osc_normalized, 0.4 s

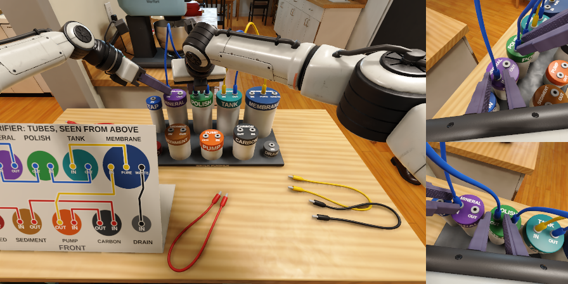R 734 55 198, 68 14 -72, 18 -98 -2, 25. L 743 159 197, 47 -55 -69, -76 -64 0, 25. Base. Head 0 43. Camera 153 0 509, 73 0 -68, 0 -100 0

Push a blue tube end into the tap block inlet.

[-0.391, -0.132, 0.168, -0.001, -0.008, 0.258, 0.62, -0.188, 0.214, 0.175, -0.127, 0.125, 0.040, 0.62, 0.000, 0.000, 0.000, 0.000, 0.000]
